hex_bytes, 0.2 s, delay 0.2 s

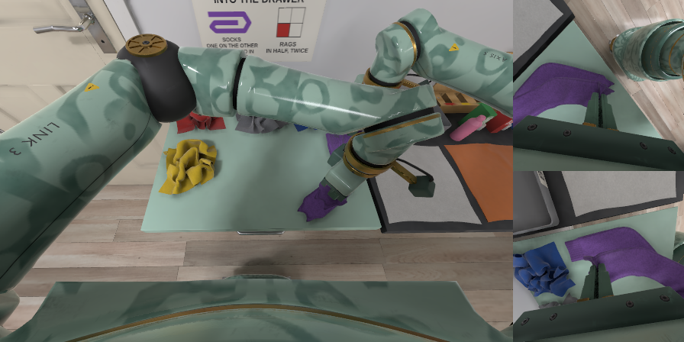R 248 386 344, 0 100 0, 4 0 -100, 3. L 170 385 168, 0 100 -1, -78 -1 -63, 3. Base. Head 0 60. Camera 1270, 0 87 50, 100 0 0

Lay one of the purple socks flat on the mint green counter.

8B281880C8047EF80DFBC80A7F57FC800800800FE8800800800800800
